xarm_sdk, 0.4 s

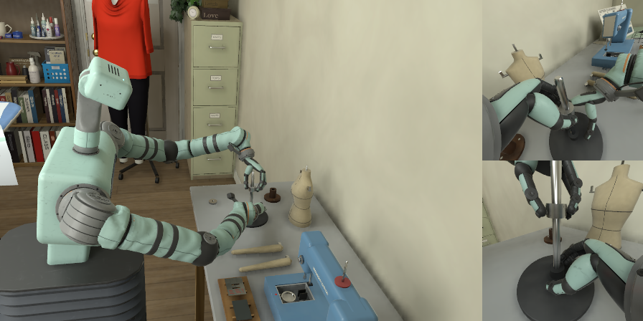R 585 187 28, -11 71 -70, 96 26 12, 46, tips 13 10 104, 18 69 105, 4 69 105. L 587 195 130, -28 -46 -84, -86 51 0, 27, tips 15 -19 105, 19 -57 105, 3 -59 105. Base. Camera 231 -1056 860, 22 88 -43, 98 -21 6
right.set_servo_cartesian([585.1, 187.2, 27.9, 170.4, -44.9, 112.2])
right.set_gripper_position(488)
right.move_thumb(13.3, 9.9, 104.4)
right.move_index(17.7, 68.5, 105.0)
right.move_middle(3.7, 68.9, 105.3)
left.set_servo_cartesian([587.4, 194.6, 129.9, -179.8, -32.7, -121.0])
left.set_gripper_position(280)
left.move_thumb(14.7, -18.9, 104.7)
left.move_index(18.6, -57.4, 105.0)
left.move_middle(2.9, -58.7, 105.4)
base.move(0.0, 0.0, 0.0)

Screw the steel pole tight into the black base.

right.set_servo_cartesian([584.8, 187.0, 22.2, 171.0, -44.8, 111.7])
right.set_gripper_position(471)
right.move_thumb(8.9, 10.0, 103.6)
right.move_index(17.7, 69.0, 105.1)
right.move_middle(2.4, 65.0, 105.2)
left.set_servo_cartesian([587.5, 196.4, 128.9, -180.1, -32.3, -103.4])
left.set_gripper_position(294)
left.move_thumb(12.6, -18.9, 104.6)
left.move_index(17.3, -59.7, 105.0)
left.move_middle(3.0, -58.8, 105.4)
base.move(-0.2, -0.1, 0.0)
